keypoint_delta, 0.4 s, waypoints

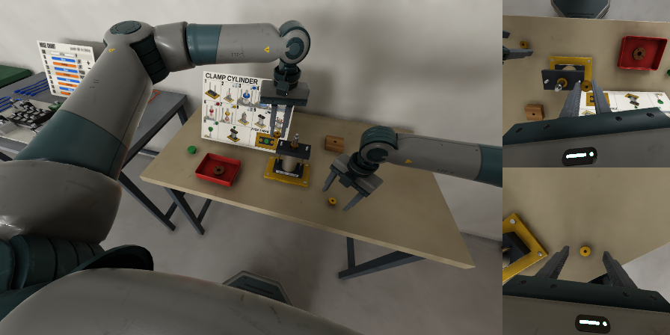R 302 546 299, 0 100 0, 57 0 -82, 82. L 89 385 461, -1 100 -1, -99 -1 10, 26. Base. Head 16 51. Camera 588, 0 78 63, 100 0 0

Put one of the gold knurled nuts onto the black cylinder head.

R500501500499499500499500500 L521516498527500499476499505 B500500500 E500500
